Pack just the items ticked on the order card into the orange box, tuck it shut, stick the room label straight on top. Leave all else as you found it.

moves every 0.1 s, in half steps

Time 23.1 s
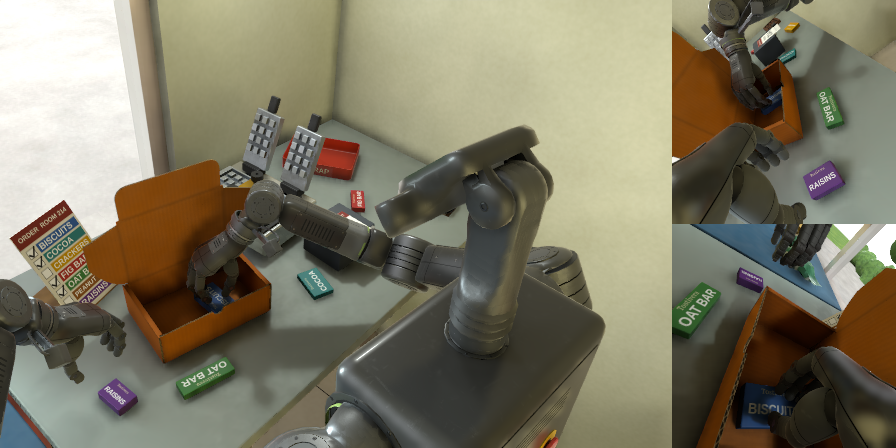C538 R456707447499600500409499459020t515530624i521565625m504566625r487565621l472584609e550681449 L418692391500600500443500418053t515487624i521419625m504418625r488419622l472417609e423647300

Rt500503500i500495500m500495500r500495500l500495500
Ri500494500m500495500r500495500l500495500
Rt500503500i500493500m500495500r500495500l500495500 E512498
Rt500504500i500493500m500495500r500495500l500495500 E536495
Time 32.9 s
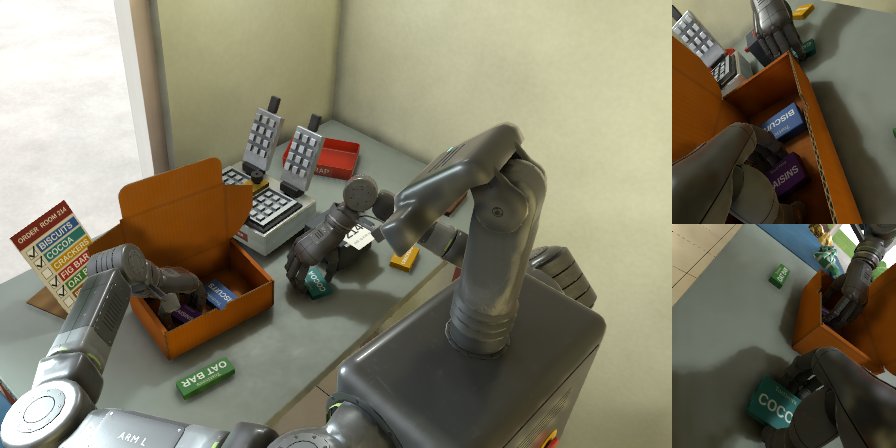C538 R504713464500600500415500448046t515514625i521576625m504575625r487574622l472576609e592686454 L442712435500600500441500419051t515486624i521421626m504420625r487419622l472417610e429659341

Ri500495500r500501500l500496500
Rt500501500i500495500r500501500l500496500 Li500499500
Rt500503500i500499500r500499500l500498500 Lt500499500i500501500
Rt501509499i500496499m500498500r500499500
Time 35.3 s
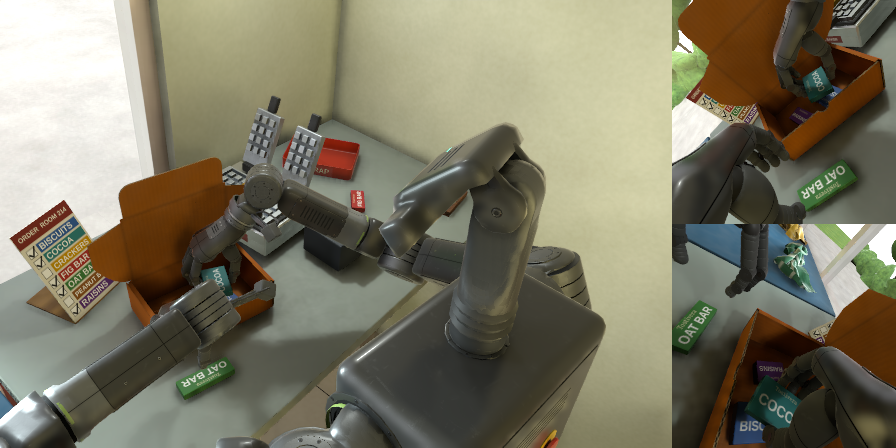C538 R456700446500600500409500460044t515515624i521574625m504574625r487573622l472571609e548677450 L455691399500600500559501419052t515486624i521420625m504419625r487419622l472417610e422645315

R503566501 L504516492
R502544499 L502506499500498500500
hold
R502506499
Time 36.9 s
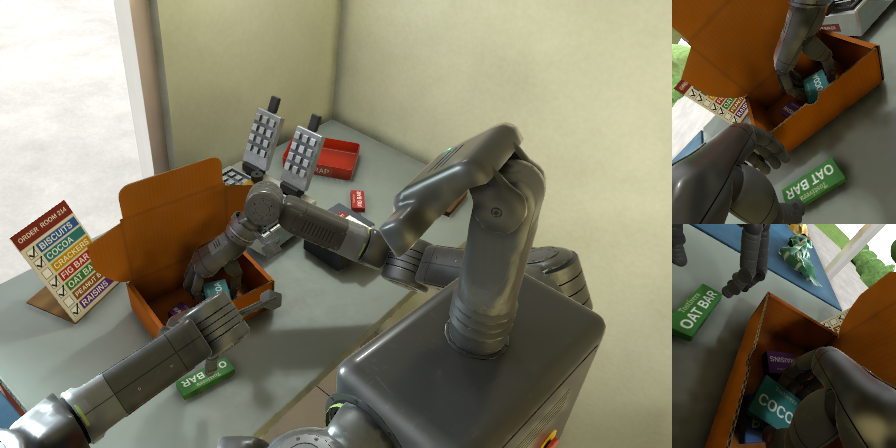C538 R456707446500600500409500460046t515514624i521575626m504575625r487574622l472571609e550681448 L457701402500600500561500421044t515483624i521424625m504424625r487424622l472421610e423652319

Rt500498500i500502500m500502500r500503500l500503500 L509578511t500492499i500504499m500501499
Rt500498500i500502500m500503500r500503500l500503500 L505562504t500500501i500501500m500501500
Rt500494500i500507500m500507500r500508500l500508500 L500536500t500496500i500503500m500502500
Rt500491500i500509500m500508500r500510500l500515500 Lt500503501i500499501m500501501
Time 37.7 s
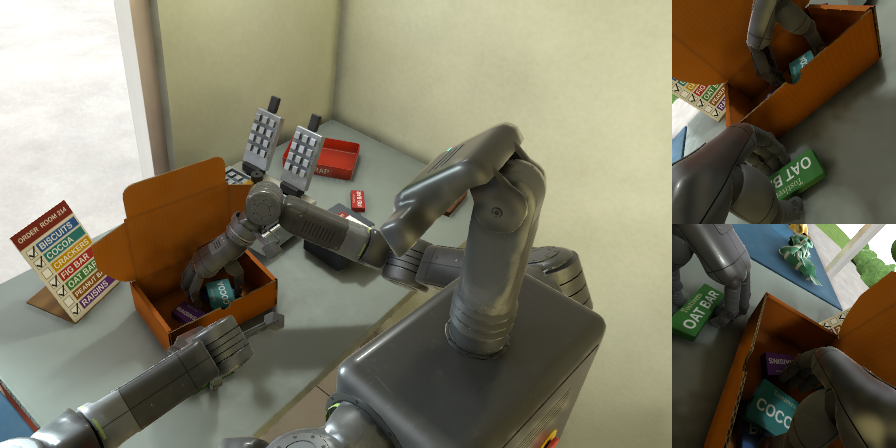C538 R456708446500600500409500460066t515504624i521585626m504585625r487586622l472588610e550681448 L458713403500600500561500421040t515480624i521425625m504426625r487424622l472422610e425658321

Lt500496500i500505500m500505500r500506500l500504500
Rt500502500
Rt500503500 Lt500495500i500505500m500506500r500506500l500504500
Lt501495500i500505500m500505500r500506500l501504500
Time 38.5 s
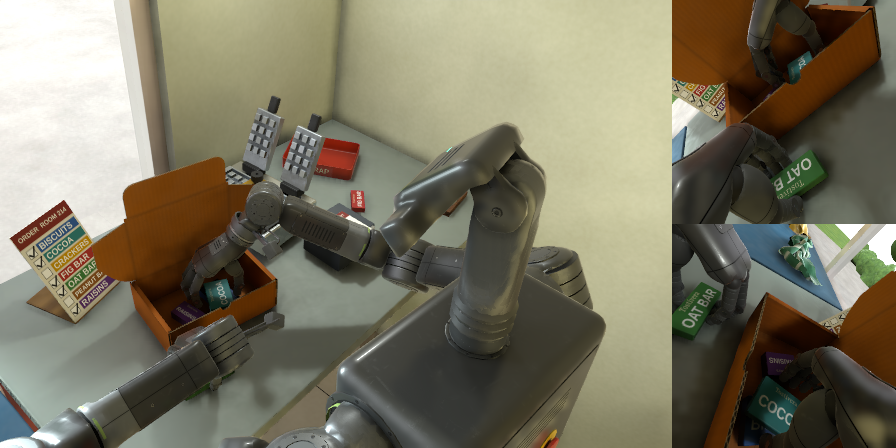C538 R456708446500600500409500460063t515507624i521585626m504585625r487586622l472588610e550681448 L458713403500600500561500421031t515479625i521433626m504433626r487435622l473431610e425658321

Rt500502500 Lt501485497i500505499m500503499r500502499
Lt501484497i500506499r500501500
R500486500 L500488500m500504499l500501500
R502458499 L500458500t500486497i500507498r501502499
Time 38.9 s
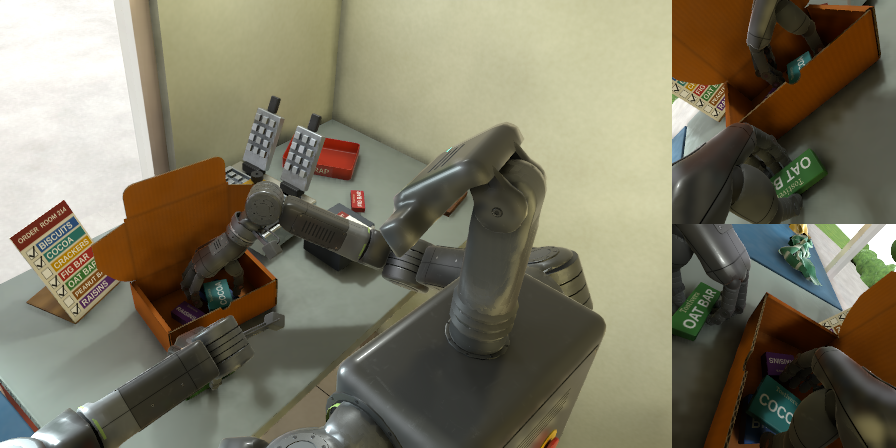C538 R456708446500600500409500460062t515508624i521585626m504585625r487586622l472588610e550681449 L458713403500600500561500421029t515477624i521433625m504433625r487434622l473435610e424658321

R503420501t499500500 L499420503500504500500e491456504
R508392504 L498388508500510500500e487434506
R531398522503502501500 L492386524500526500500
R567436552504508499500 L483410547498548501500
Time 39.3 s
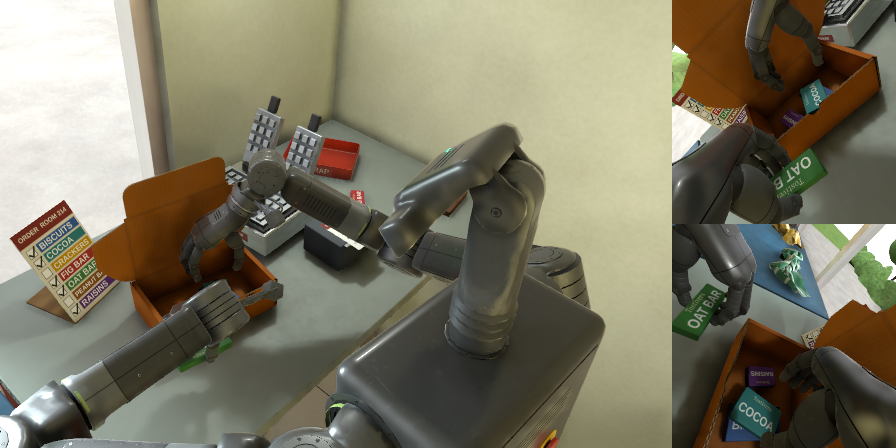C538 R458688448499600501408500460062t515508624i521585626m504585625r487586622l472588610e548674453 L457693405500600500554500416029t515477624i521433625m504433625r488434622l473436610e422647321

R597474575506512501500 L477444563500566500500
R608494585506512501500 L475470571500572500500
R608502585507510500500 L472488571502574499500
R609504586507510500500 L472496571502574499500t499487497r500501500
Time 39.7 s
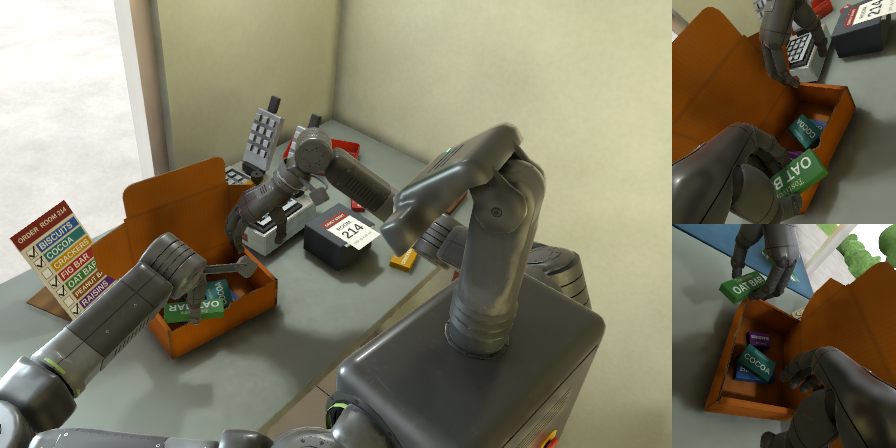C538 R478685464499600505405501467062t515508624i521585626m504585625r487586622l472588610e566674460 L452685419500600499509499400029t515477624i521433625m504433625r488434622l473436610e422642323

R608504587507512500500 L471500569503574501500
R605504587508512502500 L474502570501572502500
R601502589508512502500 L476516566501568502500
R600504595507512500500 L478542558501562502500
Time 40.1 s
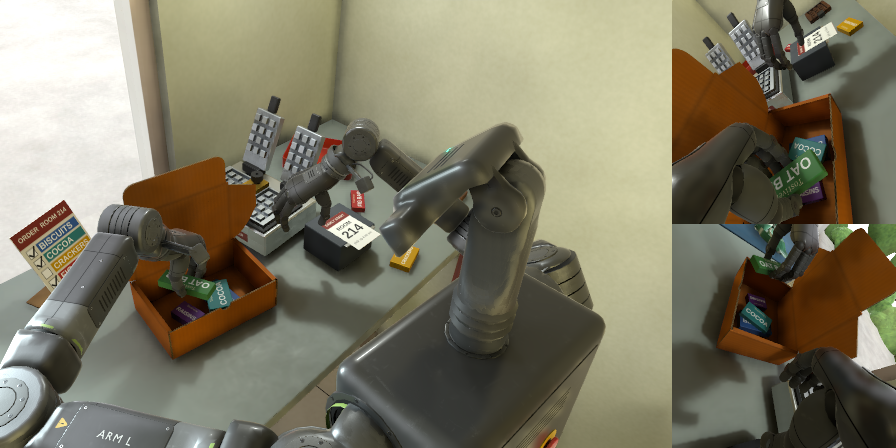C538 R499685482498599511403501475062t515508624i521585626m504585625r487586622l472588610e586674463 L447685433500600499460499408029t515477624i521433625m504433625r488434622l473436610e425644336

R595504601507512500500 L483568540501546502500e525534560
R587504603507512500500 L490584518500524500500e518536531
R579502606508512502500 L497584502
R572504610508512502500 L501574497
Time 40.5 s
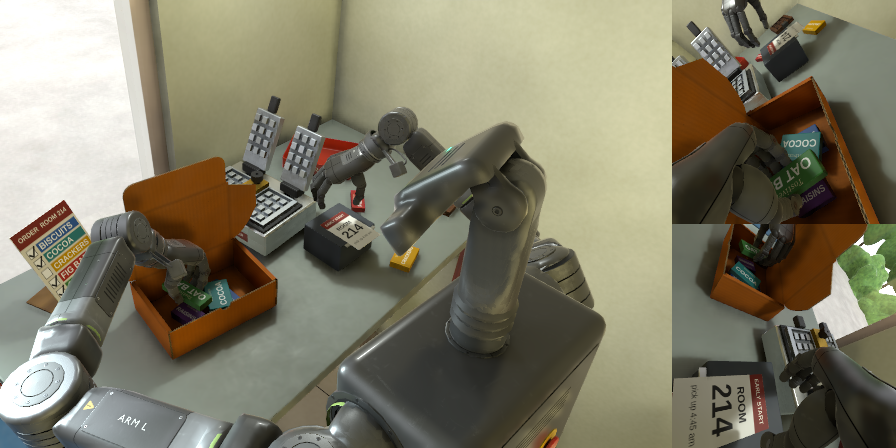C538 R517686504499599516401501484062t515508624i521585626m504585625r487586622l472588610e598670463 L444700439500600499442499419029t515477624i521433625m504433625r488434622l473436610e429652344

R562504620508512502500 L501552497
R549504626508512502500 L501526497
R536504625508512502500
R528504623507512500500 L499500498503500501500
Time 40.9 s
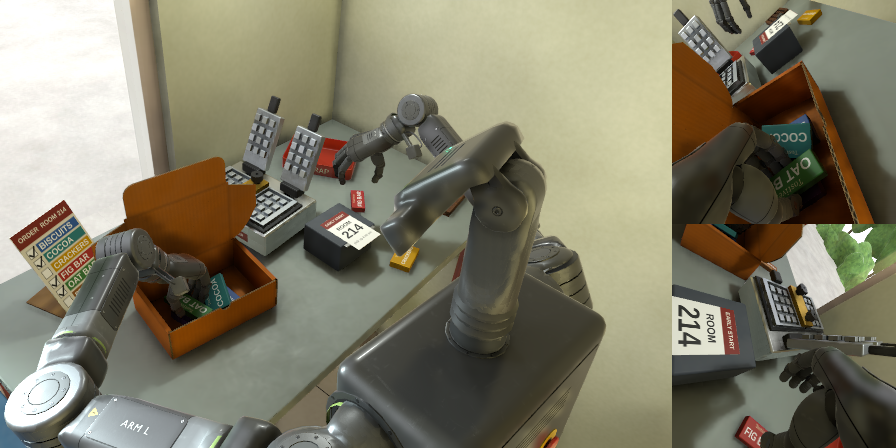C538 R528686529498598520400500492062t515508624i521585626m504585625r487586622l472588610e595664466 L444707439500600499442499419029t515477624i521433625m504433625r488434622l473436610e429655344

R520510604507510500500
R513522571507506500500t501500500
R505526537504504499500
R502516513
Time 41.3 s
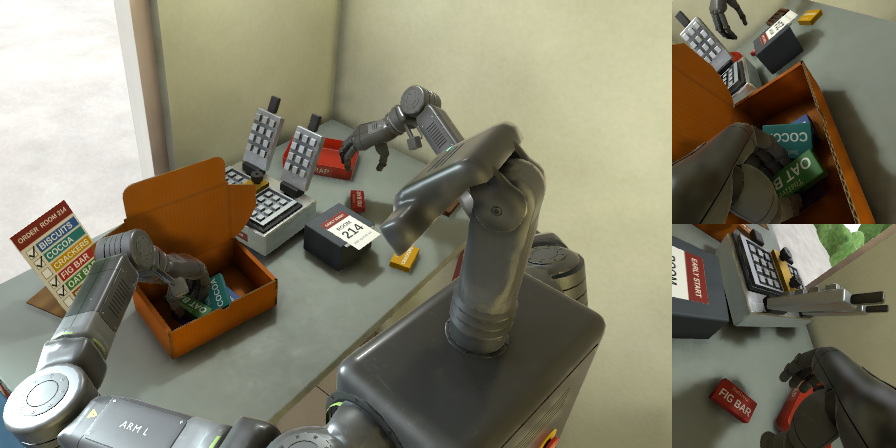C538 R532690545499597523400500497062t515508624i521585626m504585625r487586622l472588610e586657469 L444707439500600500442500419029t515477624i521433625m504433625r488434622l473436610e429656344

hold
hold
hold
hold
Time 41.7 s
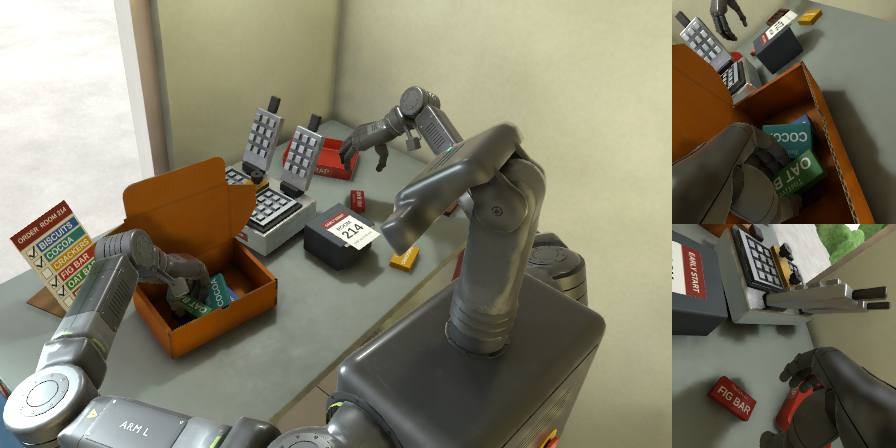C538 R531691546500597524400500498062t515508624i521585626m504585625r487586622l472588610e585657469 L444707439500600500442500419029t515477624i521433625m504433625r488434622l473436610e429655344

hold
R499500498
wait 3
R497522488t500505500i500495500m500495500r501495500l501497500 L497502495t500493499i500504499m500503499
R493544478 L492502491t500499500i500501500m500501500r500501500
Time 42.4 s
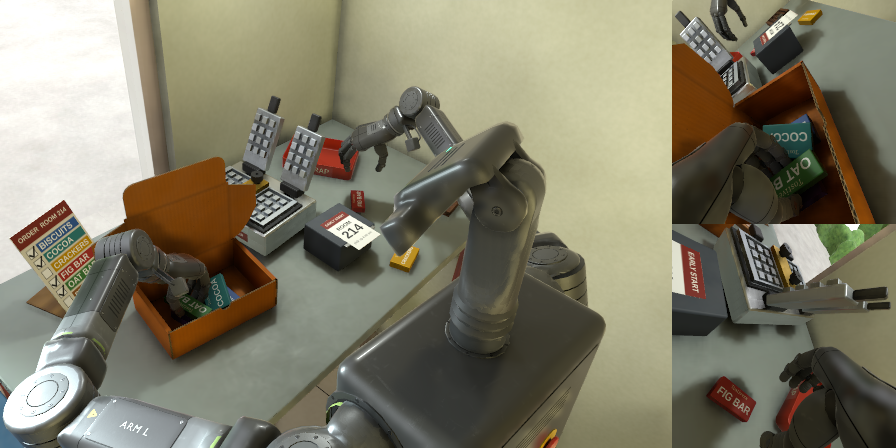C538 R531692545499597524400500498060t515509624i521584626m504584625r487585622l472587610e585658469 L444707439500600500442500419029t515477624i521433625m504433625r488434622l473436610e429655344

R492560474t500505500m500495500r500495500l500497499 L491502489t500501500i500499500m500499500r500499500l500499500
R492560477t500501500i500499500m501500500r500496500l500496499 L492502491t500501500i500498500m500498500r500498500l500498500
R493560483t500505500i500497500m500499500l500496500 L496502493t500501500i500497500m500497500r500497500l500497500
R497558488t500501500i500498500m500498500l500498500 L497502495t500502500i500497500m500497500r500497500l500496500
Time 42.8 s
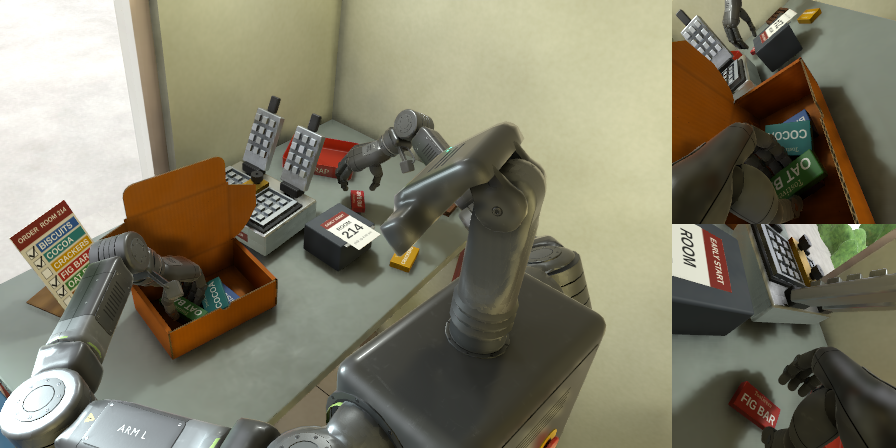C538 R529704541500597524400500498052t515513624i521580626m504581625r488579622l473582609e588666466 L442707437500600500442500419033t515479625i521431625m504431625r488432622l472434610e429656342

R500554493t500503500m500499500l500499500 L497502495t500505500i500494500m500492500r500491500l500490500
R499546496t500507499i500496499m500497499 L498498497t500504500i500494500l500488500
R501526497t499500500i500499500m500499500 L501476497t500502500m500495500
R501510497 L501448497
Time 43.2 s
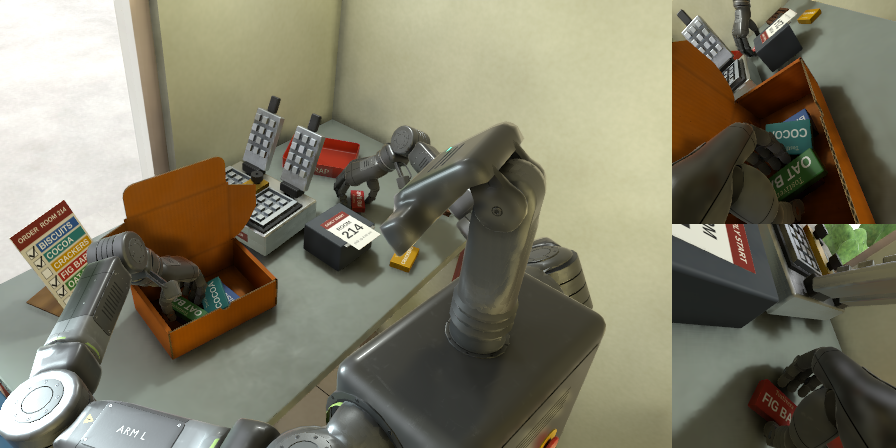C538 R529712540499597523400500498043t515519624i521576625m504578625r488579622l473581609e588670465 L442706437500600500442500419044t514483625i521424625m504424625r488423622l472422610e429655342

R502502499i500502501 L501418497e490456499
Ri500502500 L501406497e491448504
L500418500
R501502497502500499500i500502500 L500440500
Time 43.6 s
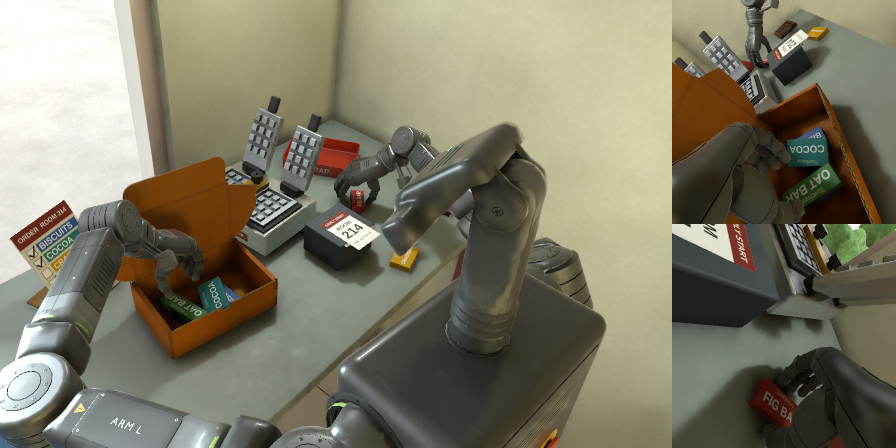C538 R529712540499597524400500498047t515515624i521577625m504578625r488579622l473581609e588670465 L442690437500600500442500419044t514483625i521424625m504423625r488423622l472421610e427646342

L501468497
L501488497
Ri500502500
hold
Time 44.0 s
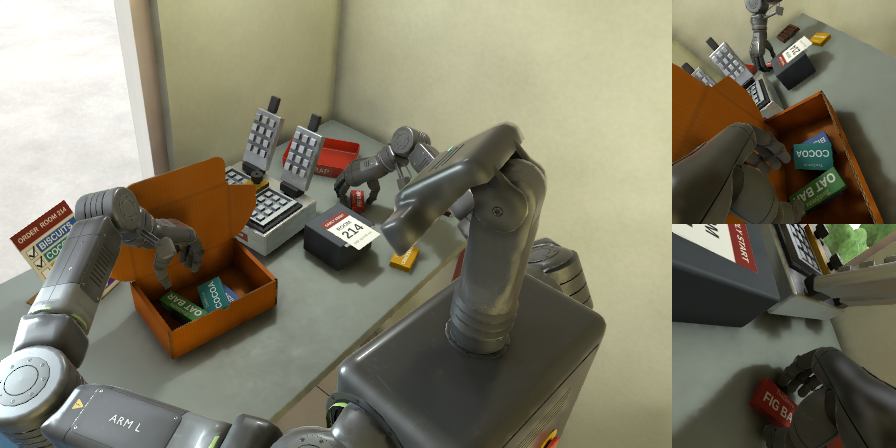C538 R529712540500597524400500498047t515515624i521578625m504578625r488579622l473581609e588670464 L442684437500600500442500419044t514483625i521424625m504423625r488423622l472421610e427645342

hold
Rt500505500i500496500m500495500r500495500l500494500
hold
Rt500505500m500495500r500495500
Rt500504500i500495500m500495500r500494500l500495500
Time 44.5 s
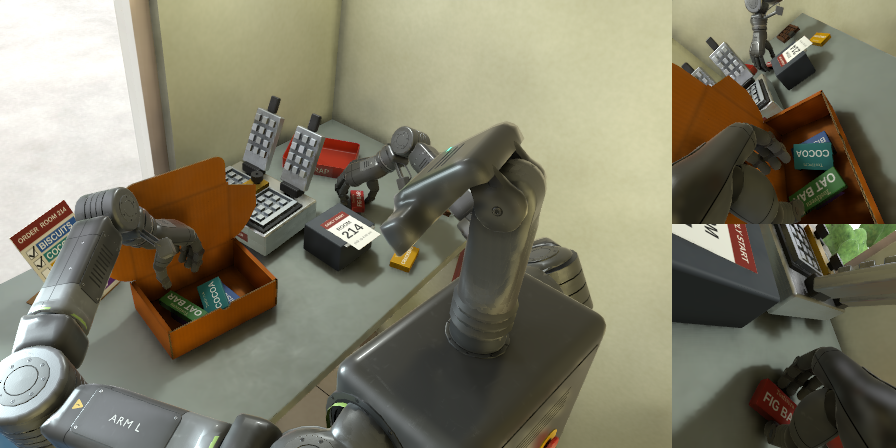C538 R529712540500597524400500498039t515520624i521575625m504573625r488574622l473575609e588670464 L442685437500600500442500419044t514483625i521424625m504423625r488423622l472421610e427645342

Rt500504500m500495500r500494500l500495500
Rt500504500i501495500m500495500r500494500l500495500
Rt500504500i501495500m500495500r500494500l500495500
Rt500499500m499500500r500494500l500495500
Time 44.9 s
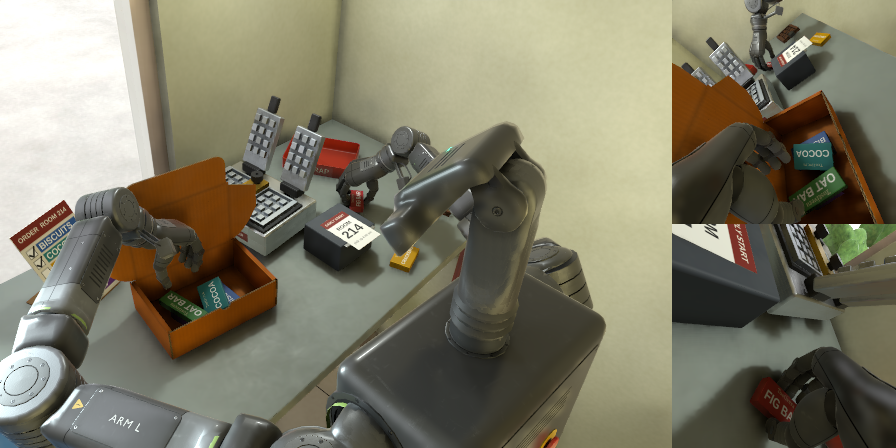C538 R529712540500597524400500498032t515523625i521570625m504568626r488566622l472569609e588670464 L442685437500600500442500419044t514483625i521424625m504423625r488423622l472421610e427645342

Rt500499500i500495500m500501500r500494500l500495500
Ri500495500r500499499l500495500
Ri500495500l500495500
Rt500506499i500499499m500498499r500499499l500501500
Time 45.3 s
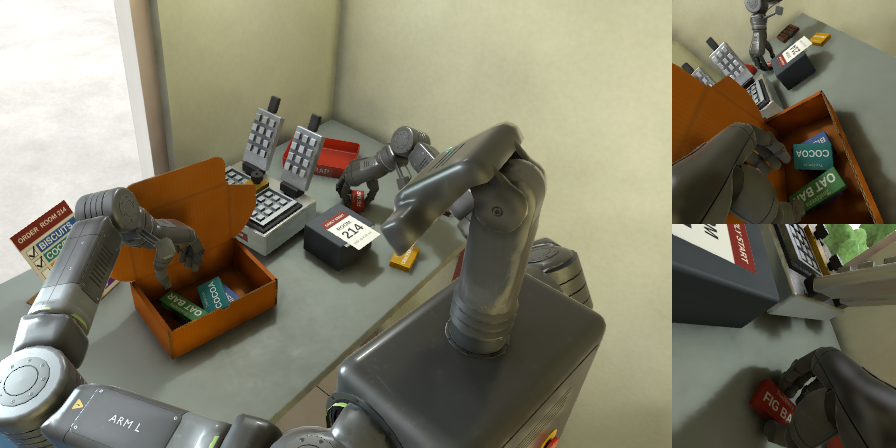C538 R529712540499597524400500498033t515520625i521567626m504570626r488564621l472562609e588670464 L442685437500600500442500419044t514483625i521424625m504423625r488423622l472421610e427645342

R502504499t501511498i500497499m500497499r500499500l500502500
Rt501516497i500494498m500496499
R500486500 L497496492499494496500
R500458500i499492498m500496499r500498499l500499500 L493488483500484486500
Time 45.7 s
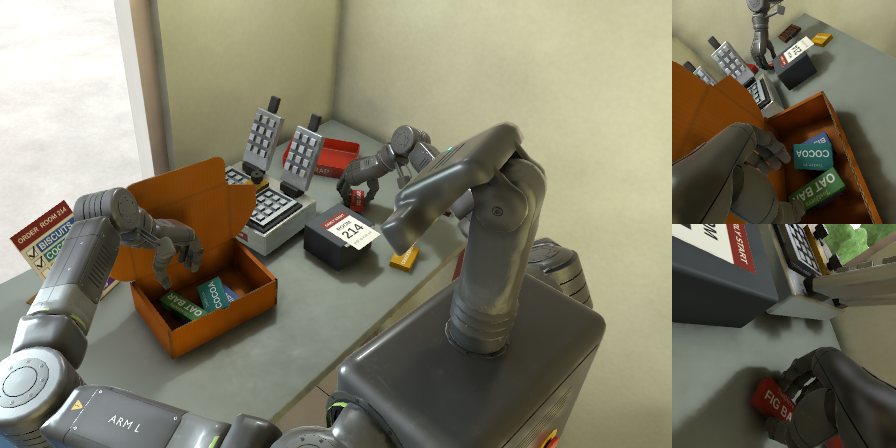C538 R529712540500597524400500498029t515524624i521568625m504568625r487564622l472565609e588670465 L442684436501600500443500418044t514483625i521424625m504423625r488423622l472421610e426645342

R499418496t500511498 L486478468501470476500
R498388487t500509498i499493499m500497499r500499500 L480472455501460466500
R495384463500496500500e528470510 L478466448503452460500
R488406427500492500500 L475464444502450456500
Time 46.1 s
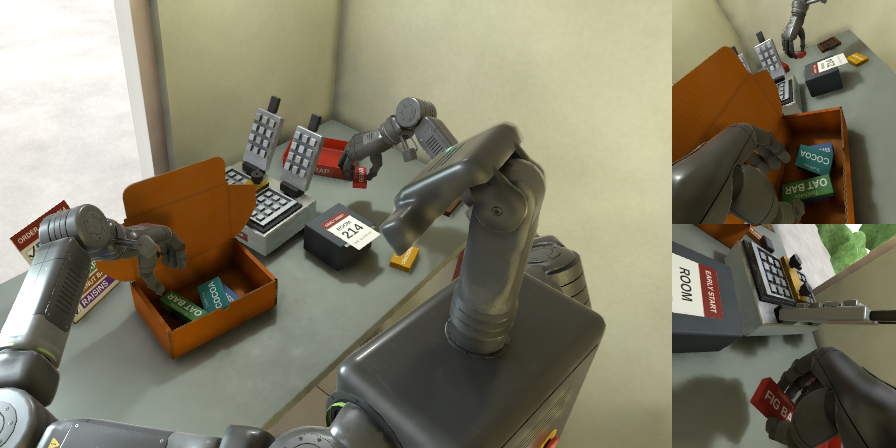C538 R528690536499597524400500496030t515523624i521568626m504568625r487563621l472564609e591664467 L439678428525597505472512405044t514483625i521424625m504423625r488423622l472421610e423646329

R480442393498490501500t501510498 L473464448502448456500e490498411
R475474375498488501500t501512498i500493498m500497499r500499500 L468464454502450456500
R465494370498486501500t501513497i500492498m500496499 L464464459502450456500
R449502371498486501500 L458466465502448456500
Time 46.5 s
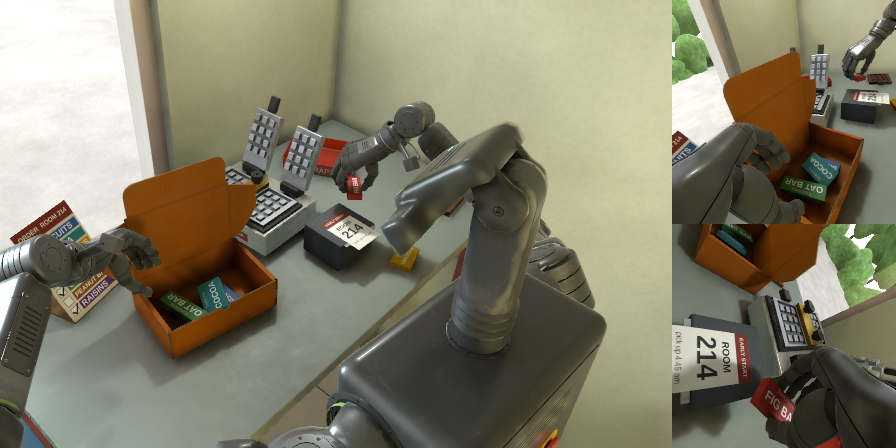C538 R522684512497597525401500488029t515523624i521568626m504568625r487563622l472564609e602668463 L433669420550584520512517402044t514483625i521424625m504423625r488423622l472421610e422646312

R433502379498486501500r500498499 L454466470500448457500
R418504386498486501500t501513497 L449468476502448456500
R410502396500486500500t500509498i500494498m500497499r500499500 L440468489502450456500
R405502399500486500500 L428470504502450456500
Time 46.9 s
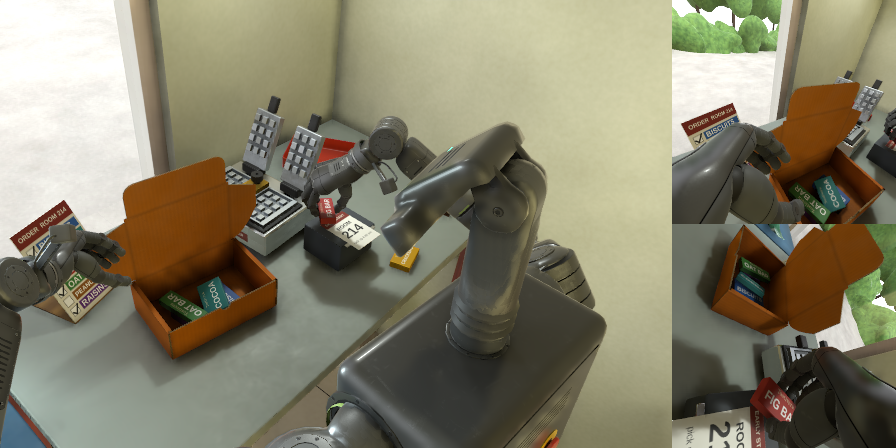C538 R506684489495597524402500478030t515523624i521568625m504568625r487562621l472564609e596673462 L422662417562566542550508414044t514483625i521424625m504423625r488423622l472421610e423646301

R401502404498486501500 L422478530500458464500e497490517
R399502408498486501500i500494499 L422492560500474478500e491494563
R397500412498486501500 L437500575502488492500
R395500413500486500500 L453506567501496497500
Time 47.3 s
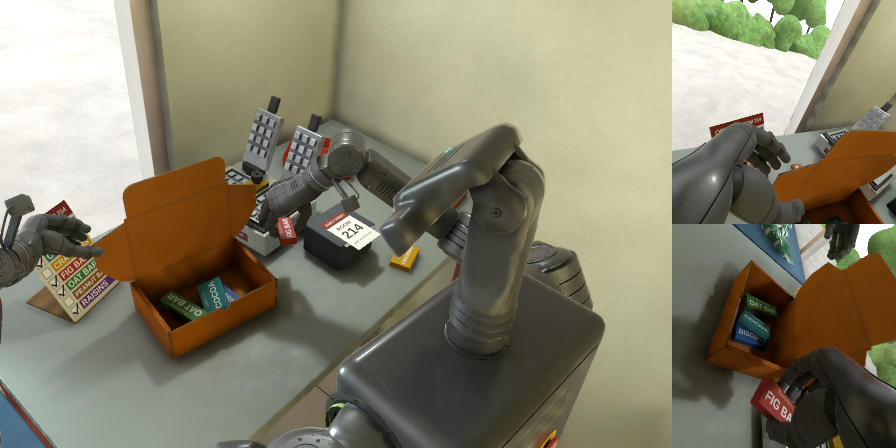C538 R485685471493597523405500469030t515523624i521568625m504568625r487562622l472564609e579676461 L407660429563557553564500423044t514483625i521424625m504423625r488423622l472421610e422645311

R396500415500488500500 L473506539
R396500410500488500500 L489504517
R401508414499488503500t500511498r500498499
R408522422499488503500t500512498i500493499
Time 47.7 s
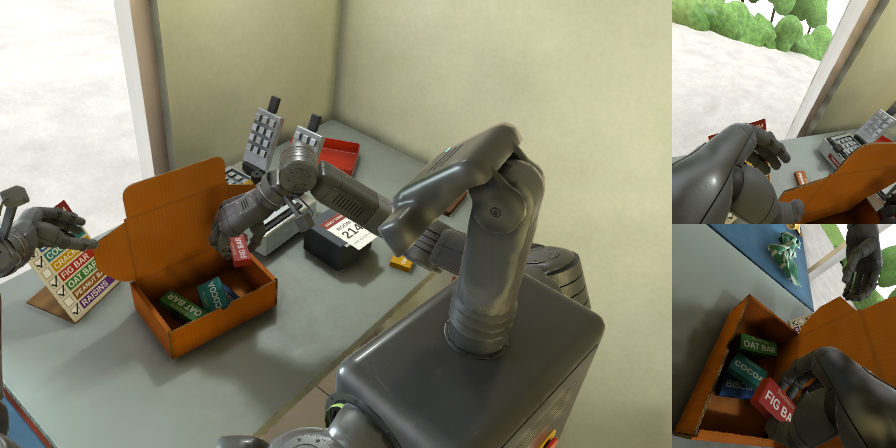C538 R464685454491597522408500461030t515523624i521568625m504568625r487562621l472564609e559675457 L404660432563557553564500423044t514483625i521424625m504423625r488423622l472421610e422646318

R434544443500490500500t501514497i500492498m501496498
R465570468
R492580491
R503574501t500512497i499493498m500497499r501499500
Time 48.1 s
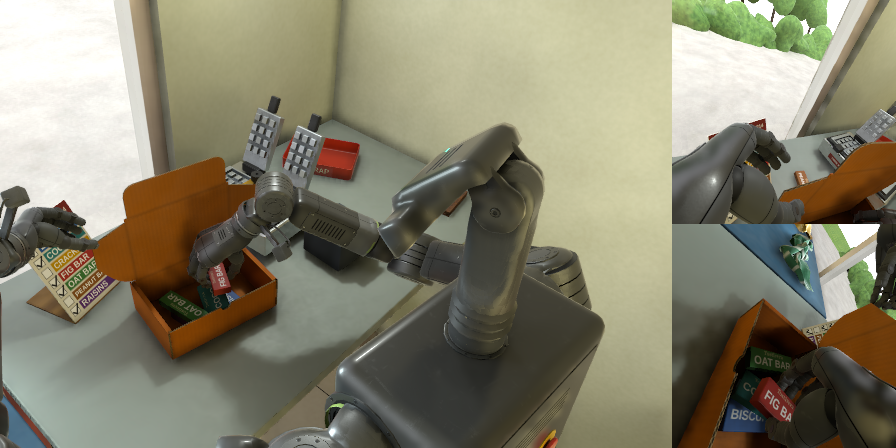C538 R457697448491597522409501458029t515523624i522568625m504567625r487562621l472564609e553680451 L405660432563557553564500423044t514483625i521424625m504423625r488423622l472421610e422646318

R503550501t500509498i499495498m500498499
R504528499
Ri500494499
R503502501
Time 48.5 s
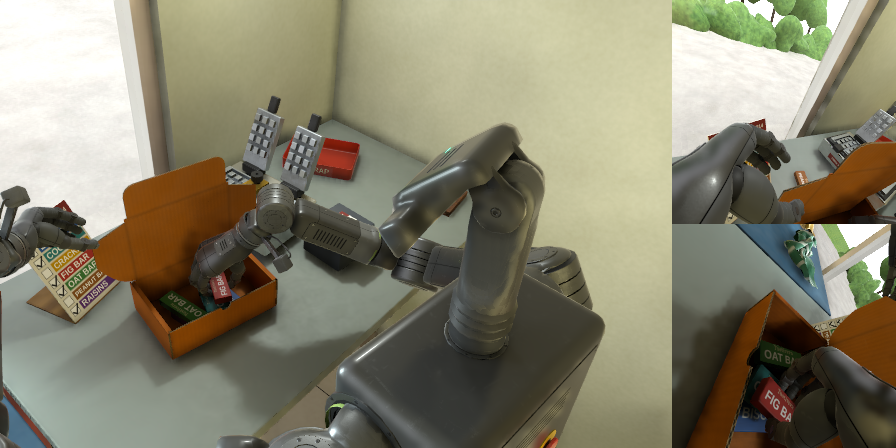C538 R457703448490597522409500458030t515523624i521568625m504568625r488562621l472564609e555683450 L405660432563557553564500423044t514483625i521424625m504423625r488423622l472421610e422646318

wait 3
L503500501
hold
L503500501
hold
hold
R502504499t500505499i500497499m500499499 Lt501497500i500501500m500501500r500504500l500504500
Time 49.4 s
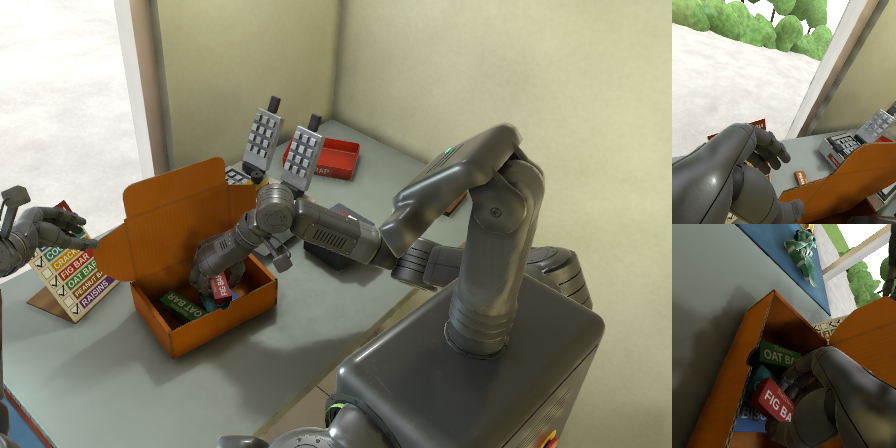C538 R457703448490597522409500458030t515523624i521568626m504568625r488562621l472564609e555683450 L405660433563557553564500423044t514483625i521424625m504423625r488423622l472421610e422646318

R502506499t501500500i500499500m500499500r500499500 Lt501492499i500503500m500502500
Rt500499500i500501500m500501500r500501500l500501500 Lt500496500i500502500m500503500r500503500l500500499
Rt500499500i500502500m500502500r500503500l500502500 Lt500497500m500501500r500501500l500501500
R503504501500500500500t499498500i500503500m500503500r500504500l500503500 Lt500494499i500504499m500502499l500501500
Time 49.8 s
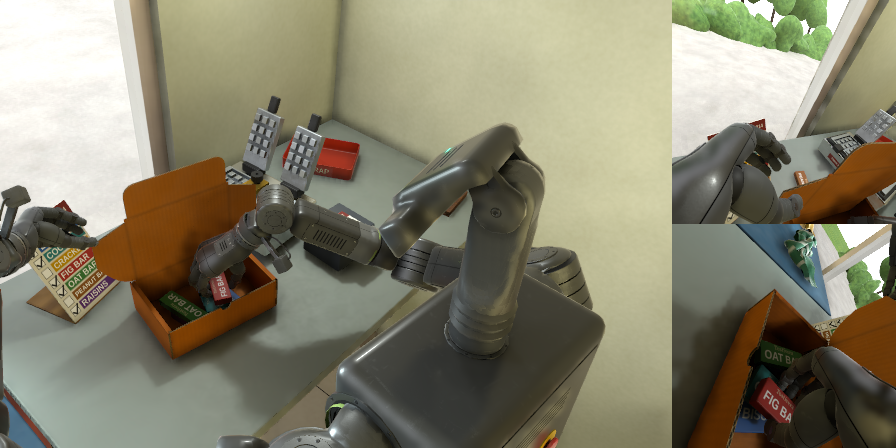C538 R457704448490597522409500458033t516521624i521570626m504569625r488563621l472565609e555683450 L405660433563557553564500423037t515478624i521426625m504426625r488426622l472424609e422646318

R503500501t500497500i500503500m500504500r500505501l500504500 Lt500501500i500502500m500502500
R502474499t499493500i500509500m500508500r500511501l500512500
R503442501498502501500t500495500i500510500r500513501l500513500
R506406506492508503500i500507500m500506501r500512500l501511500
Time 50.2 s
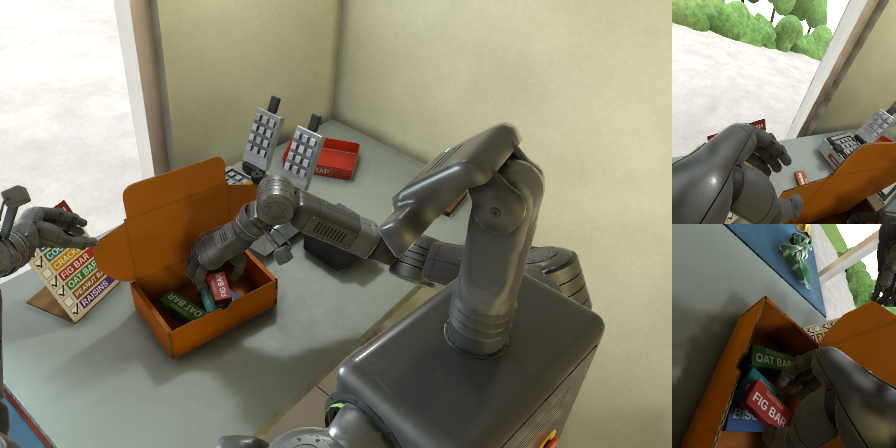C538 R457696448490597521409500459047t515515624i521579626m504577625r488575622l472578609e554681451 L405660433563557552564500423035t515478624i521428625m504428625r488427622l472425609e422646318

R516392513483516504500i500502500r500506500
R528404525471530507500
R540432536458542509500l500501500
R546452541452548510500i500499500
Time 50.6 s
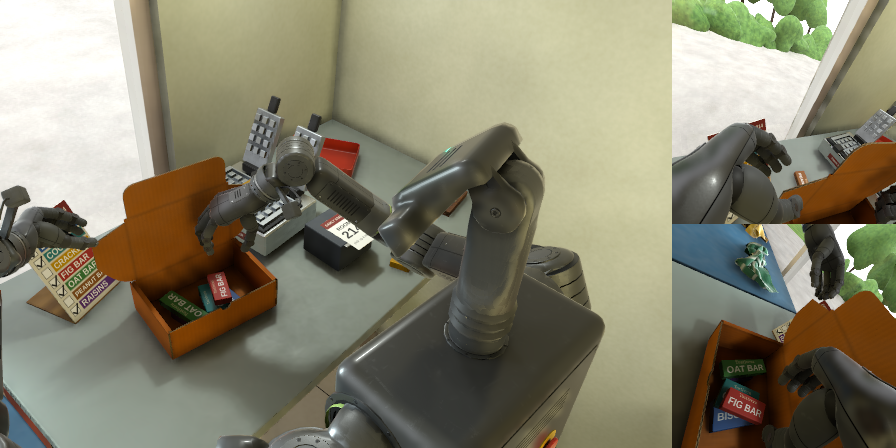C538 R463679453488599501402488482049t515515624i521579626m504579626r488579622l473581609e555676455 L405660432563557553564500423036t515479624i521428625m504428625r488427622l472425609e422646318

R549458542450550511500
R547462539450550511500
R547464539450548511500
R547464539452548510500
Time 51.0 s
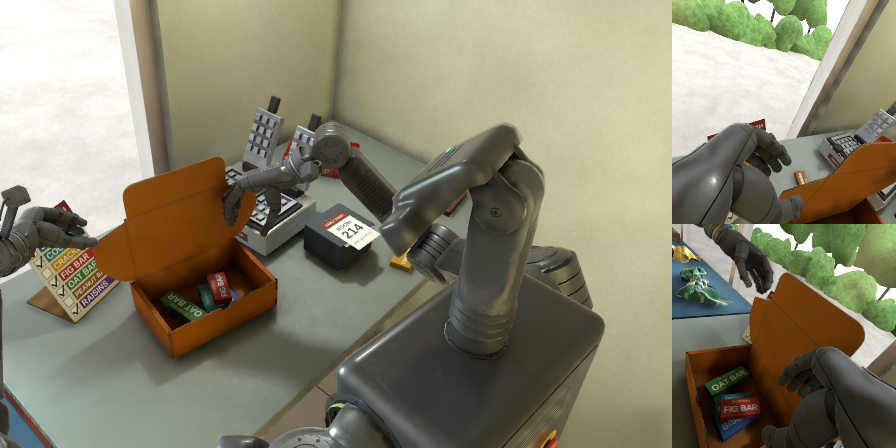C538 R470671459477594476403481517049t515514624i521579626m504579626r488579622l473581609e564681455 L405660433563557553564500423036t515479624i521428625m504428625r488427622l472425609e422646318

R549462538452548510500
R549464538452550510500
R545466540450550511500
R538466547450550511500
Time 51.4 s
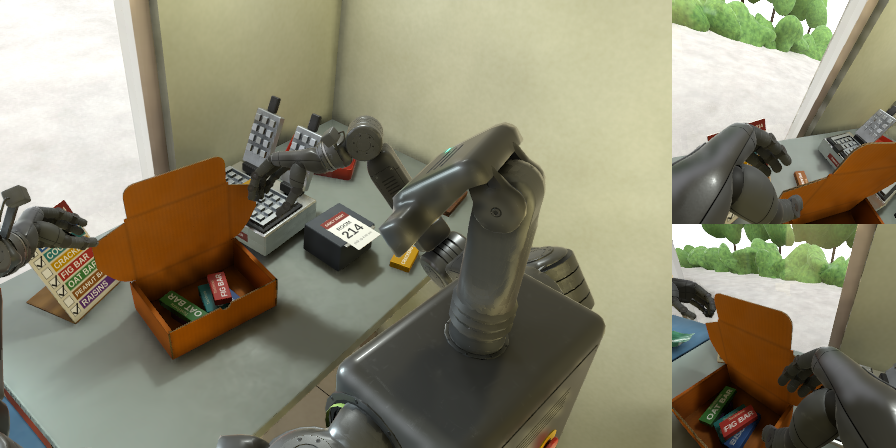C538 R480662467456578455420488559049t515514624i521579626m504579626r488579622l473581609e571684455 L405660433563557553564500423036t515479624i521428625m504428625r488427622l472425609e422646318

R521470558453546509500
R487480575464536507500
R454494587477522505500
R444502575489510502500
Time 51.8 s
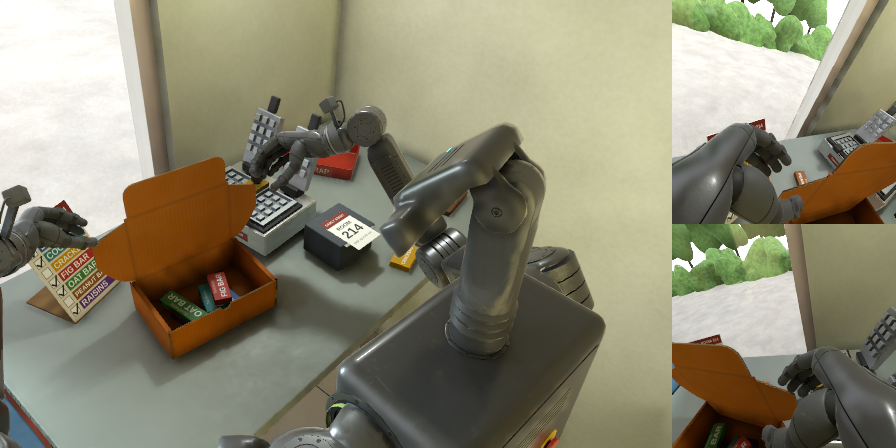C538 R475658483442564450435500576049t515515624i521579626m504579626r488579622l473581609e568683455 L405660433563557553564500423036t515479624i521428625m504428625r488427622l472425609e422646318

R454506554
R473504525
hold
hold
